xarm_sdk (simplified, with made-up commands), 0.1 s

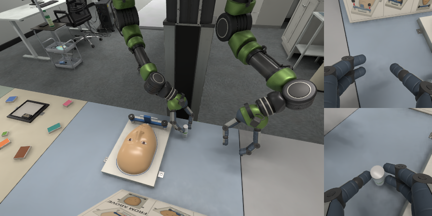R 318 76 862, 55 45 -70, 64 -77 0, 20, tips 0 -19 145, 12 17 147, -12 19 147. L 408 259 936, 54 -26 -80, -34 -94 8, 40, tips 0 29 146, 12 -28 146, -12 -28 147. Base. Camera 736 121 1425, -65 -23 -72, -28 96 -5
right.set_servo_cartesian([318.3, 75.7, 861.7, 179.7, -45.2, 39.8])
right.set_gripper_position(137)
right.move_thumb(0.0, -19.4, 145.5)
right.move_index(11.5, 17.2, 146.9)
right.move_middle(-11.5, 18.9, 146.8)
left.set_servo_cartesian([408.2, 259.2, 936.3, 174.6, -36.5, -16.4])
left.set_gripper_position(267)
left.move_thumb(0.0, 28.8, 145.7)
left.move_index(11.5, -28.1, 146.5)
left.move_middle(-11.5, -27.7, 146.5)
base.move(0.0, 0.0, 0.0)

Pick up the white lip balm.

right.set_servo_cartesian([318.2, 75.6, 861.7, 179.7, -45.2, 39.8])
right.set_gripper_position(75)
right.move_thumb(0.0, -14.4, 145.5)
right.move_index(11.5, 11.2, 146.9)
right.move_middle(-11.5, 13.9, 146.8)
left.set_servo_cartesian([408.1, 259.0, 936.3, 174.6, -36.5, -16.4])
left.set_gripper_position(268)
left.move_thumb(0.0, 28.7, 145.6)
left.move_index(11.5, -28.2, 146.4)
left.move_middle(-11.5, -27.6, 146.4)
base.move(0.1, 0.1, 0.0)
